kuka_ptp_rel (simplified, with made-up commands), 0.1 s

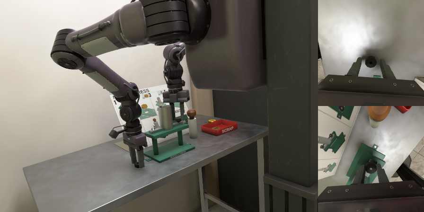R joints 107 21 -127 98 -57 11 -138, 475 -98 145, 0 1 -100, -83 -56 0, 30. L joints 85 29 -123 92 -55 -6 63, 449 149 21, 0 0 -100, 100 1 0, 50. Torso joints 803. Base. Camera -367 558 421, 82 -54 -20, -57 -81 -11

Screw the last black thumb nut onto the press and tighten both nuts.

R: PTP_REL {A1 -1.56, A2 0.86, A3 2.19, A4 -0.28, A5 -1.96, A6 -1.25, A7 11.95}
R: GRIP(14.5)
L: PTP_REL {A1 0.05, A2 0.00, A3 0.05, A4 0.12, A5 -0.08, A6 -0.02, A7 0.10}
L: GRIP(15.4)
